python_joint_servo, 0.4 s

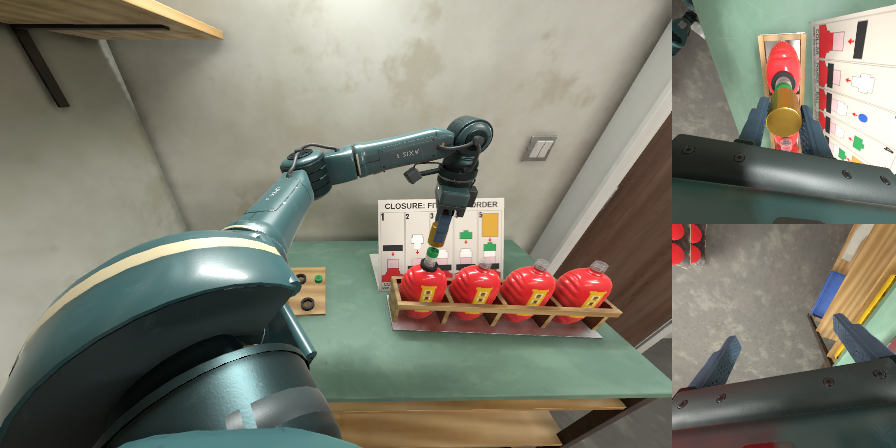R joints -23 124 34 115 -59 83 -140, 377 -298 343, 0 0 -100, 0 100 0, 110. L joints 94 49 -80 85 -88 104 164, 512 294 299, 0 0 -100, 79 61 0, 35. Torso joints 440. Base. Head 56 32. Camera 79 74 589, 47 70 -54, 83 -56 0
right.servo_j([-0.402, 2.173, 0.600, 2.010, -1.024, 1.444, -2.439])
right.gripper.move(0.110)
left.servo_j([1.646, 0.860, -1.392, 1.492, -1.542, 1.809, 2.871])
left.gripper.move(0.035)
torso.move(0.440)
base.move(0.000, 0.000, 0.000)
head.move(0.977, 0.566)

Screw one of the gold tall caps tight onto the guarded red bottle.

left.servo_j([1.630, 0.865, -1.396, 1.502, -1.549, 1.793, 2.874])
left.gripper.move(0.030)
